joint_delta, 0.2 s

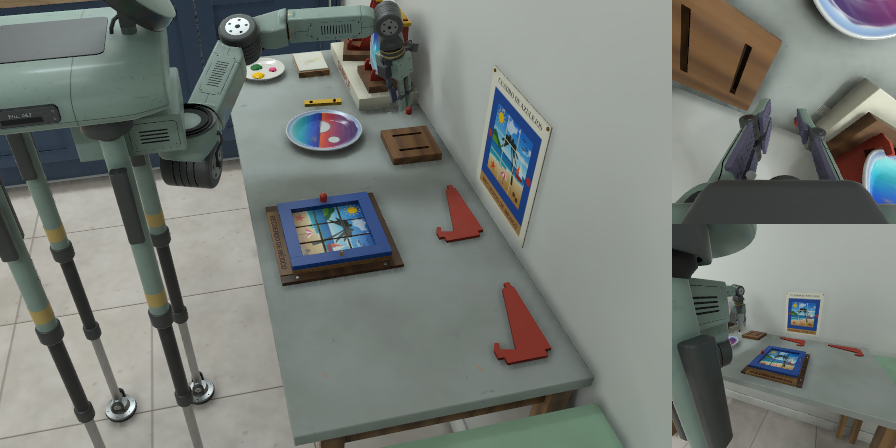R joints -70 111 91 80 78 82 -41, 786 296 90, 21 11 -97, -49 87 0, 33. Torso joints 590. Base. Camera 284 -1191 959, 16 75 -64, 98 -22 0

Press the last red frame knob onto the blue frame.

R554502544413529500396500 B500500500
